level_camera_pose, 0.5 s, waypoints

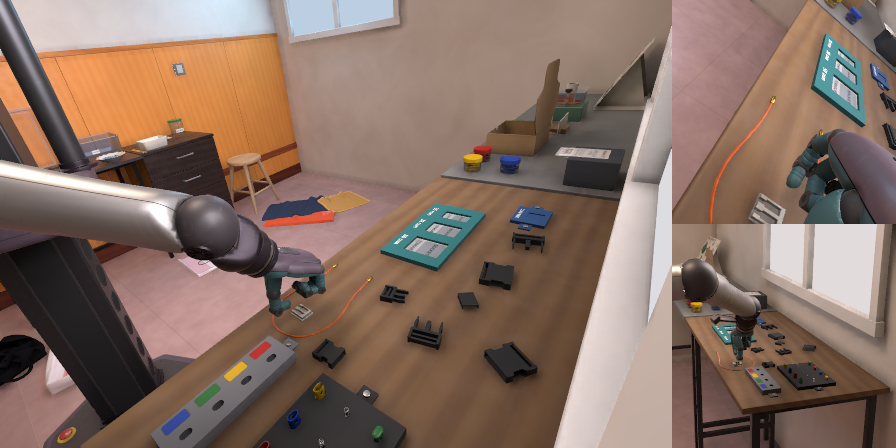R -111 378 452, 0 100 0, 70 0 71, 20, tips 17 23 106, 17 71 108, 6 44 74, -10 40 66, -21 39 60. Base. Camera 404, -6 46 89, 99 13 0
R472594363500600500570500571020t500500500i500500500m500500500r500500500l500500500 B500500500

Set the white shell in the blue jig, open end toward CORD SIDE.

R473603363500600500571500571020
